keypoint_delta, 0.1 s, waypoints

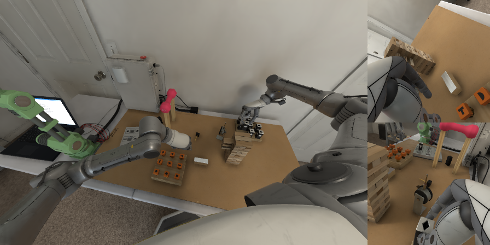R 383 557 500, -7 93 -36, -98 0 20, 10, tips 15 32 134, 16 69 135, 7 47 75, -11 44 66. L -6 545 317, 6 94 34, -99 0 16, 18, tips 15 -27 134, 16 -75 135, 7 -47 80, -11 -43 71. Base. Head -18 48. Camera 698, 0 74 67, 100 0 0

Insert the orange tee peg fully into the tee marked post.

R429414467491501502511501498t501518495i502483495m500500495r500501495 L493566495509497506500497505t500500500i500500500m500500500r500500500 B500500500 E501499
